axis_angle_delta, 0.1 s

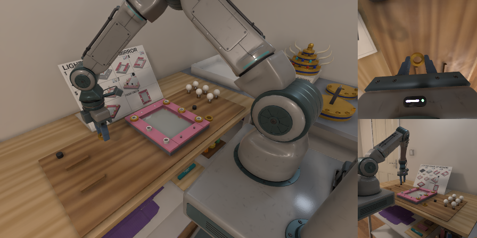R 561 188 88, 0 1 -100, -99 10 0, 37. Base. Camera 19 410 534, 52 -62 -59, -77 -64 0

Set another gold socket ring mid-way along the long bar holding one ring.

position: -1.9 -5.2 0.2; rotation: -0.56 -0.10 0.82 0.3; gripper: 2.7
base: 0.0 0.0 0.0
